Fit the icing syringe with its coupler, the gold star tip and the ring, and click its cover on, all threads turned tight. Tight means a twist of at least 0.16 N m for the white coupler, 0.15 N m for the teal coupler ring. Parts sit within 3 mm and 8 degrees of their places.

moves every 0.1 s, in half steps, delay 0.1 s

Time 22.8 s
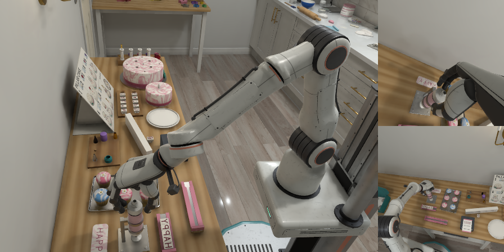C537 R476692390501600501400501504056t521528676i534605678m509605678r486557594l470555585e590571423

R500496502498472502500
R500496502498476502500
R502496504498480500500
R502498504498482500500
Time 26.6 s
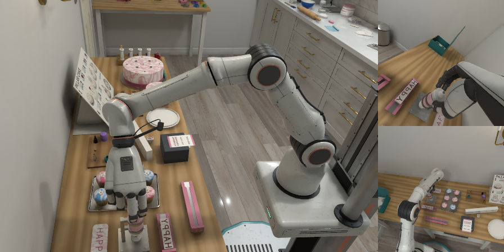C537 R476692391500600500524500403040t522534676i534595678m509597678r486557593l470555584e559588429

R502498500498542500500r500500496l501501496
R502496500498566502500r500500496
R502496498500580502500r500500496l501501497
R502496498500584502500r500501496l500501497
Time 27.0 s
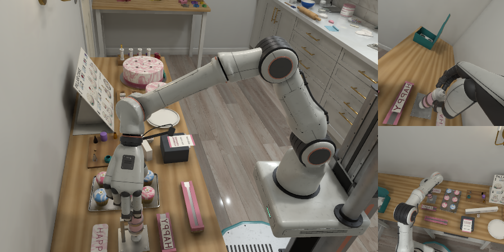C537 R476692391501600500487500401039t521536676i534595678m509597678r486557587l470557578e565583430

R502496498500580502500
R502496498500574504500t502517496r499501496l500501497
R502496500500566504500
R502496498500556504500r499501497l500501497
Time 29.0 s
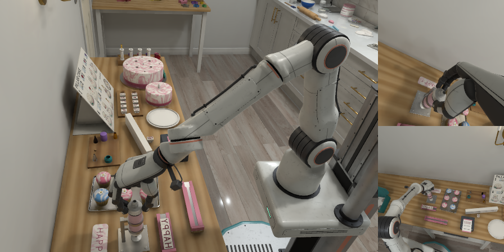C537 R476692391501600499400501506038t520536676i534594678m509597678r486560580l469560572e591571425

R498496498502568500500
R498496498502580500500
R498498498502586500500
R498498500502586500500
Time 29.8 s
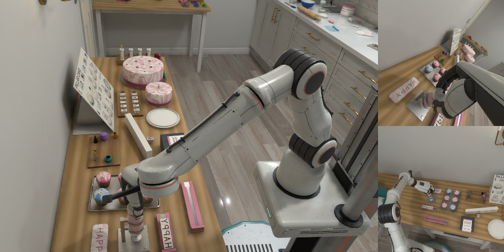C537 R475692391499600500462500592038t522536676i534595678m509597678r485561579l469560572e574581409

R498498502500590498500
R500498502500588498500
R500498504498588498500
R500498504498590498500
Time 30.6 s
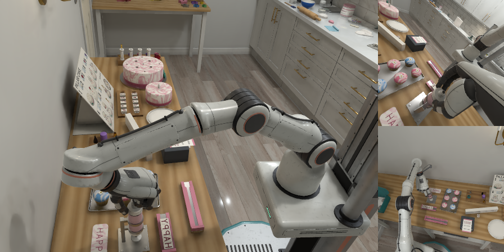C537 R475693391500600502586499551038t523536676i534595678m509597678r485561579l469560572e546609405

R502498504496572500500
R502498504498550500500
R502498504498524500500
hold
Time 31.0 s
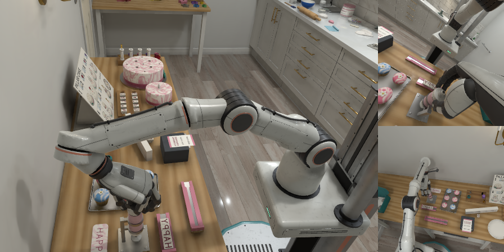C537 R476693391501600501600499507038t523536676i534595678m509597678r485561579l469560572e541614411

hold
Rt501510498i499494499m500494498
R502498504500496500500t500503500i500498500m500498500
R502498504500488500500t500499500i500501500m500501500
R502498502500478502500t500499500
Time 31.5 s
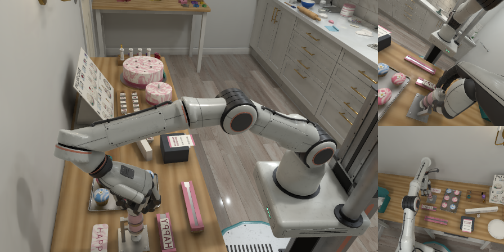C537 R476693392501600501600499507039t523535676i534595678m509597678r485561579l469560572e541614412

R500498502500462502500t501499500i500502500m500502500
R500498502500446500500t501498500i500503500m500502500
R502498500500432500500t500495500i500507500m500506500r500499502l500499502
R502498498502420500500t499495500i500507500m500506500
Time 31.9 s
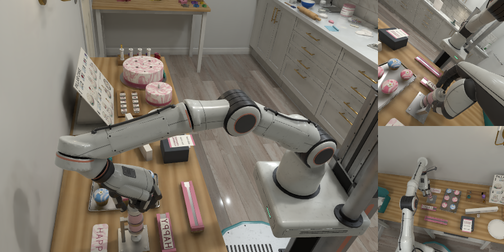C537 R475692392500600500596500529043t523534676i534597678m509599678r485561579l469560572e543612409

R502498498502416500500r500497509l501497507
R502498500502412500500t499498500m500501500r500498506l502496506
R502496500502412502500i499501500l501498507
R502496498502412502500r500500503l501499505
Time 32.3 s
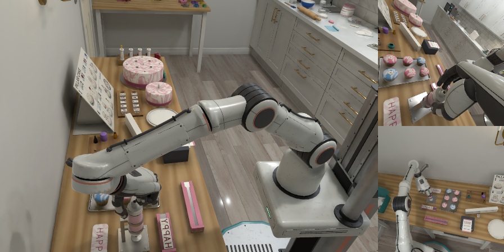C537 R475693392501600499562500578054t522529676i534604678m509605678r485558585l469557577e552602404

R502496498502412502500l500501504
R502496498502412502500r500500503l501500503
R502496498502414502500r500500503
R504496496500412502500r500500503
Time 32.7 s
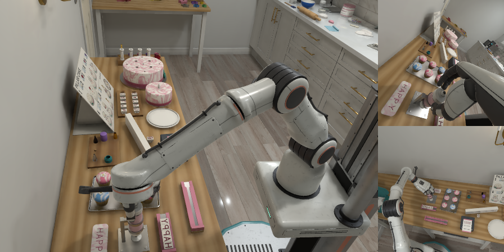C537 R475693391501600500491500600055t522528676i533605678m509605678r486558590l469556583e566588405

R504496498500412502500r500500503
R506496501500412502500
R506498501500412502500
R506496501498416504500
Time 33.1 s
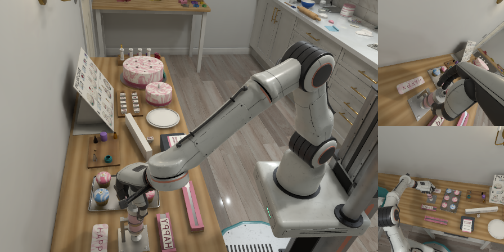C537 R475693391501600501430500572055t522528676i533605678m509605678r486558593l470555584e580577414

R504496502498418502500
R504496502498424502500
R504496502498440502500
R504496502498456502500
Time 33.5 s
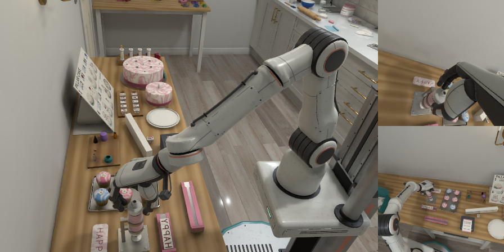C537 R476693390501600501403501524055t522528676i533605678m509605678r486558593l470555584e589572422

R502496502498466502500
R502498504498472502500
R502498504498476500500
R502498502498480500500
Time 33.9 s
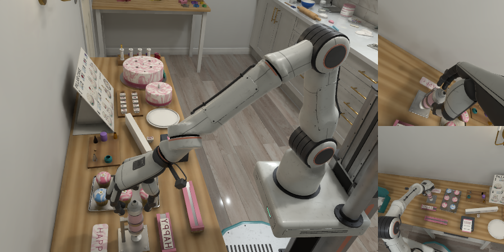C537 R476693390500600501401500488055t522528676i533605678m509605678r486558593l470555584e591571425

R500498502498480500500
R502498502498480500500
R502498502500482500500
R504498502500480500500
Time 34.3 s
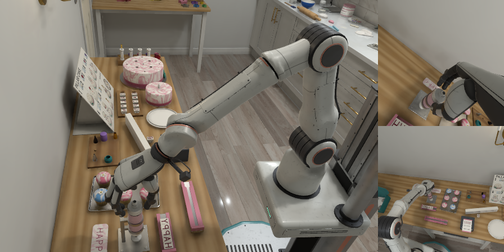C537 R476692391500600500404500473055t522528676i533605678m509605678r486558593l470555584e590571427

R502498502500478500500
R502498502498478500500
R502500502498474500500
R502498502500470500500
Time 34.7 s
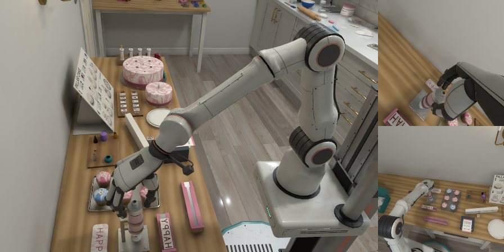C537 R476692391500600500409500459055t522528676i533605678m509605678r486558593l470555584e589571428

R502498502500464500500
R502498502500458500500
R502498502498450500500
R504498502498442500500
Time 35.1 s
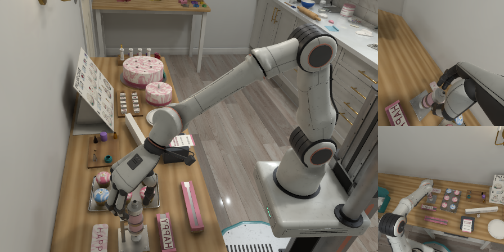C537 R476693391500600501424500435055t522528676i533605678m509605678r486558593l470555584e585573429

R504500504500430500500
R501500506500422498500
R501500506500420498500
R504502504500420498500
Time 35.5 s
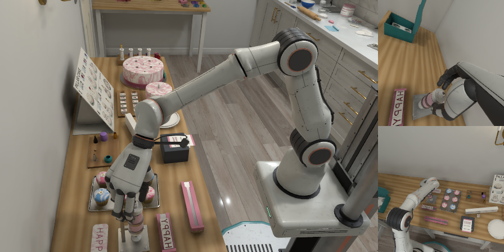C537 R476692391499600500459500409055t522528676i533605678m509605678r486558593l470555584e574578430

R504502504500428496500
R502500504500442496500
R502500504502468496500
R504500502502490498500
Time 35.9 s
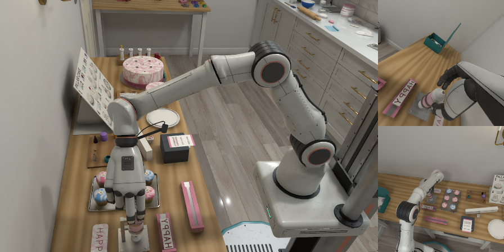C537 R476692391499600499520499402055t522528676i533605678m509605678r486558593l470555584e560587430

R504500502
hold
hold
hold
Rt500504500i500495500m500495500
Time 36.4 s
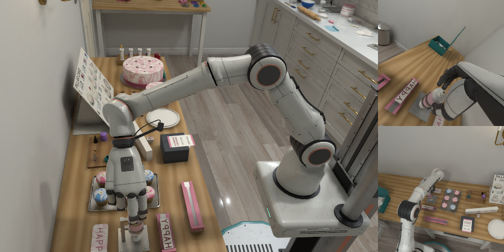C537 R476693391500600500524500403055t522528676i533605678m509605678r486558593l470555584e559588429

hold
Rt499504500i500495500m500495500
Rt499504500i500495500m500495500
Ri500495500m500495500
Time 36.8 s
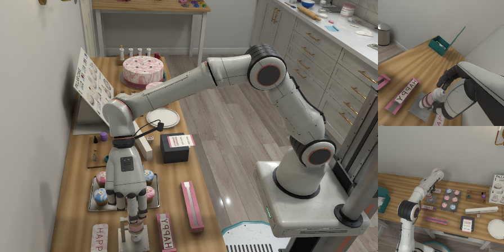C537 R476693391500600500524500403046t521532676i533600678m509600678r486558593l470555584e559588429

Rt500503500i500495500m500495500
Rt500499500i500495500m500500499
Rt500503500i500498500m500497499
Rt501511498i500496499m500494498r500500497l500500498
Rt502518496i499493498m500491497r500500496l501500496
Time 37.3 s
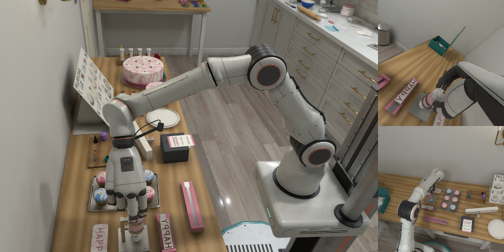C537 R476693391500600500524500403041t521533677i534595679m509597678r486558593l470555584e559588429

R502498502500516500500t501513497i499494498m500493498r500500496l501501496
R502498500500544500500t501513497i499493498m500492497r500500496l501501496
R502498500500566500500t501515497i499492498m500491497r500501496l501501496
R502498500498580502500t501517496m499490497r500501496
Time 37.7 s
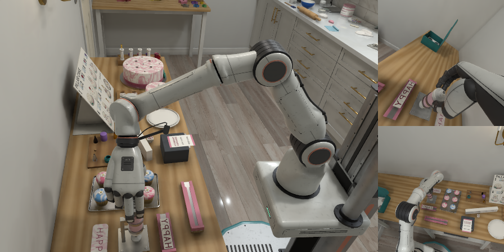C537 R476693391501600500502500400039t522535676i534594678m509596678r486557588l470556579e562585430

R502498500498584502500t501519496i499491498m499489497r500501496l500501497
R502496500500582502500r500501496l500501497
R502496500500574502500r500501496l500501497
R502496500500566504500r500501496l500501497
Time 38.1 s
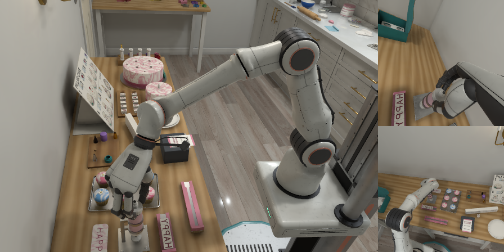C537 R476693391502600500450501413038t521535676i534594678m509596678r486558584l470558576e577576430

R502496500500556504500
R502496500502546502500r499502498l500501498
R500498500502538502500
R500498500500534502500
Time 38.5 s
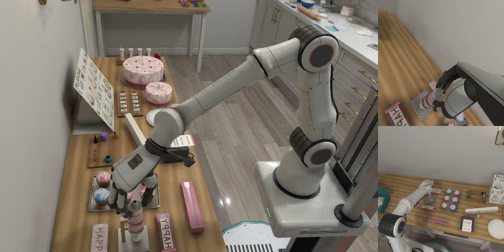C537 R476693391501600499418500443038t521536676i534594678m509596678r486559580l469559573e586572429

R502496500500528502500
R502496500502524502500
R500498500502522500500
R500498500500520500500
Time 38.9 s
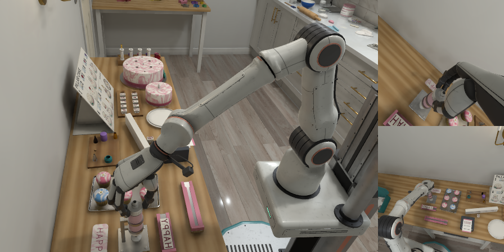C537 R476693391500600500407500463038t521535676i534594678m509596678r485560580l469559572e589571427

R502496500500520500500
R502496500500520500500
R502498500500520500500
R502498500500520500500
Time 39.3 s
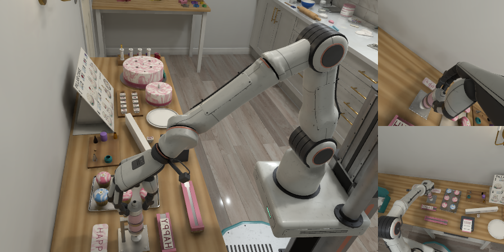C537 R476693390500600500402500479038t520535677i534593678m509596678r485560580l469559572e590571426

R502498500500522500500
R502498500500526500500
R502498500500532500500t504520496
R502498500500540500500
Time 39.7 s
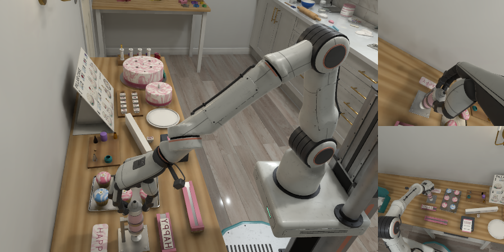C537 R476693391500600499400500497038t520535676i534593678m508596678r485560580l469559572e591571425

R500498500500554500500
R500498500500568500500
R500498500502578500500
R498498500502584498500
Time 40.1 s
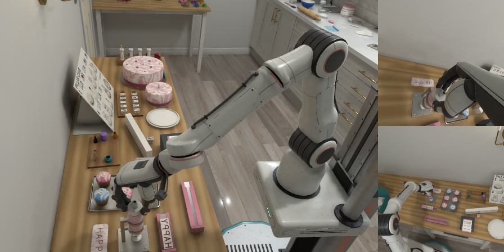C537 R476693391500600499408500540038t521535677i534593678m508596678r485560580l469559572e588572421

R498498500500588498500
R500498500500588498500
R500500502500590498500
R500500502500590498500
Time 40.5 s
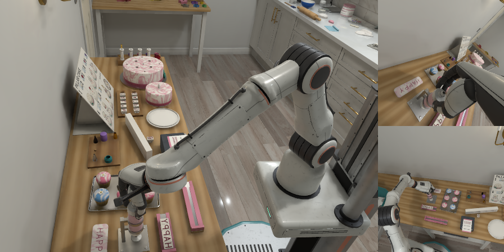C537 R475693391499600500453500588038t521535677i534593678m508596678r485560580l469559572e578579411

R500500502500590498500
R502500502500590498500
R502500502498588498500
R502500502496590498500
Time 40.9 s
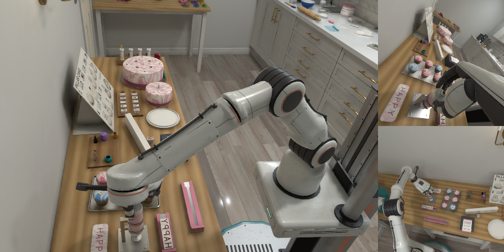C537 R475693391498600501510499599038t520536677i534593678m508596678r485561580l469559572e563591404

R502500504496590498500
R502500504496590498500
R504500502496590498500
R504500502496588498500
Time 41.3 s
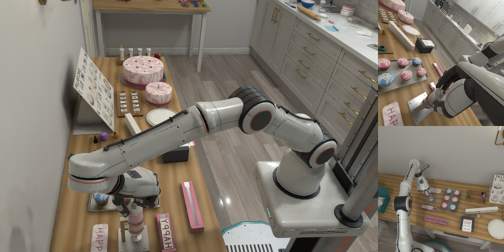C537 R475693392499600502577500564038t521536677i534593678m508597678r485561580l469559572e549606404

R502500502496582500500
R502500502496572500500
R502500502494552499500
R502498502494524499500
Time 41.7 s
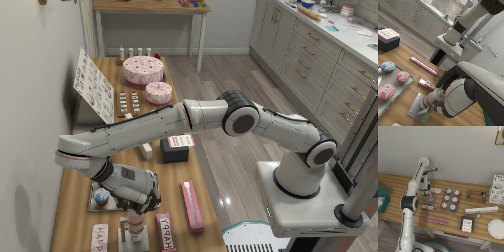C537 R476693392500600502599500512038t521536677i534594678m508597678r485561580l469559572e542614410

R502498502496506500500
hold
hold
Rt501510498i499495499m500494498
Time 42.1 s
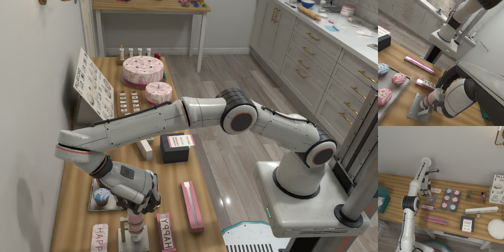C537 R476693392501600501600499506038t521536677i534594678m508597678r485561580l469559572e541614412

R502500502498496500500t499500500i500499500m500499500
R502500502500488500500t500499500i500501500m500501500
R500500502500478502500t500499500i500502500m500502500
R500500500500462502500t500498500i500502500m500502500
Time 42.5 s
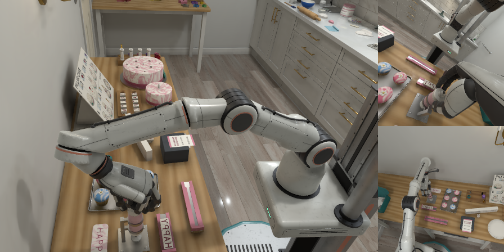C537 R476693392500600500599500512041t521534677i534595678m508598679r485561580l469559572e541614412

R502498500500446500500t500497500i500503500m500502500
R502498500502432500500t500493500i500510500m500508500r500500504l501498505
R502498500502420500500t500495500m500508499r500498505
R502496498502414500500i499506499m501504499r500497510l501497508
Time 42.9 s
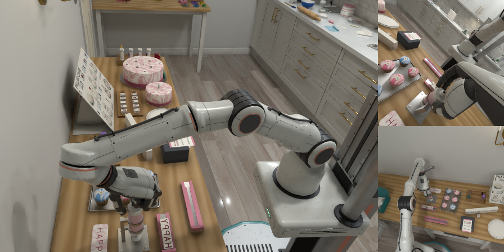C537 R475693392500600500588500547048t521531677i534599678m508601679r485560580l469559573e544611407

R502496498502412500500i499500500l501498506
R502496498502412502500m500498500r500500505l500500504
R502496500502412502500i500499500r500500503l501500502
R502496498502412502500m500499500r500500503l501500503
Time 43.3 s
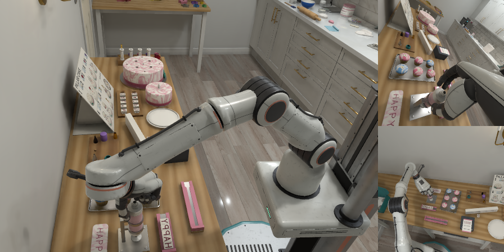C537 R475693391500600500540500592056t521528677i533605678m509606678r486558590l469556581e555599403

R502498498502412502500l501500502
R504498498502412502500r500499502l500500502
R504496498500412502500
R504496498500414502500
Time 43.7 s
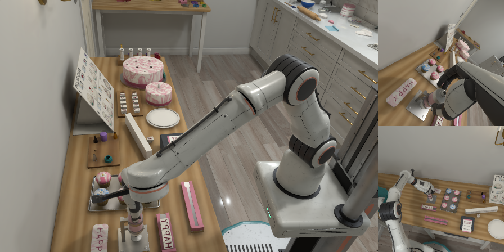C537 R475693391500600500465500594056t521528677i533604678m509605678r486557593l469556584e570585407

R506496501500414502500
R506496501500414502500
R506496501498416502500
R506498501498418502500
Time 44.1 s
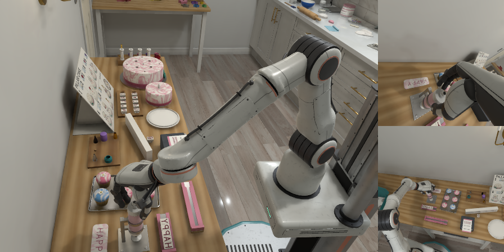C537 R475693390501600501415500552056t521528677i533604678m509605678r486557594l469556584e583575416

R506496503498426502500
R504496502498440502500
R502496504498456502500
R502496504498466502500
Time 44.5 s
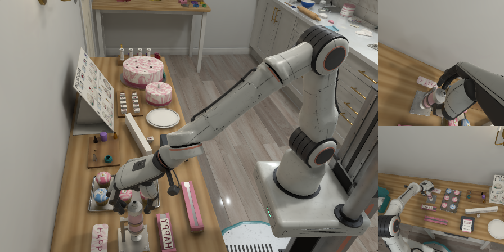C537 R476693390501600501400501503056t521528677i533604678m509605678r486557594l469556584e590572423

R502496504498472502500
R502498502498478500500
R502500502498480500500
R502498502498480500500
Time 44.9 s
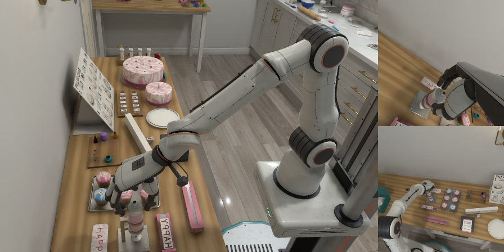C537 R476693390500600501401500484056t521528677i533604678m509605678r486557594l469556584e590571426

R504498502498482500500
R504498502498482500500
R502500502500480500500
R502498502500478500500
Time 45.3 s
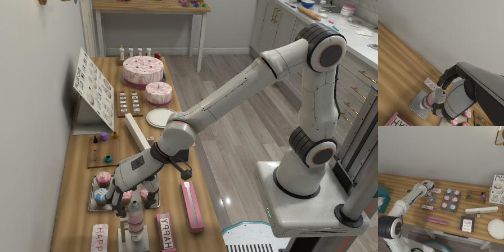C537 R476693390500600500405500468056t521528677i533604678m509605678r486557594l469556584e590571427

R502498502500478500500
R502498502500474500500
R502498502500470500500
R502498502498464500500
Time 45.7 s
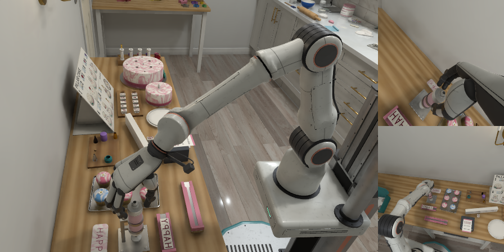C537 R476693391500600501413501450056t521528677i533604678m509605678r486557594l469556584e588572428

R502498502498458500500
R502498504500450500500
R504498504500440500500
R504500502500430500500
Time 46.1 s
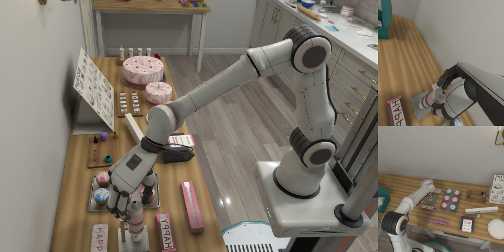C537 R476693391500600500431500428056t521528677i533604678m509605678r486557594l469556584e583574429

R502500504500422498500
R502500504500418498500
R501500506500420498500
R503502506500430496500
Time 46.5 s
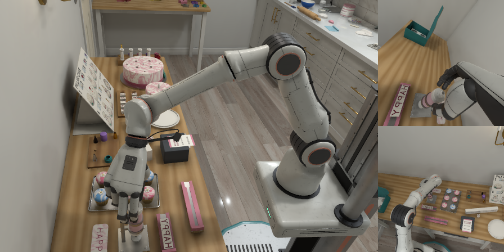C537 R476693391498600500490500401056t521528677i533604678m509605678r486557594l469556584e569580430

R504502504500444496500
R504500502500466496500
hold
hold
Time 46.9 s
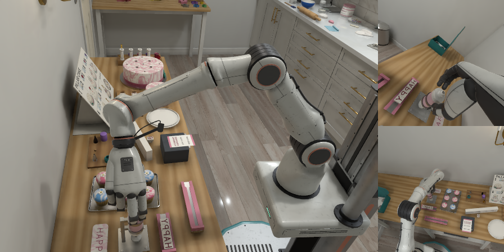C537 R476693391500600499524499403056t521528677i533604678m509605678r486557594l469556584e559588430

R502500504
hold
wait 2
R504500502
hold
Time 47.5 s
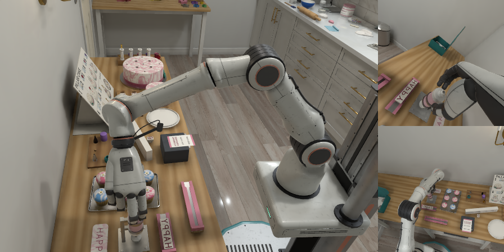C537 R476693391501600500524499403056t521528677i533604678m509605678r486557594l469556584e558589429

hold
hold
Rt500506499i500496500m500495500
hold
Rt500506500i500496500m500495500
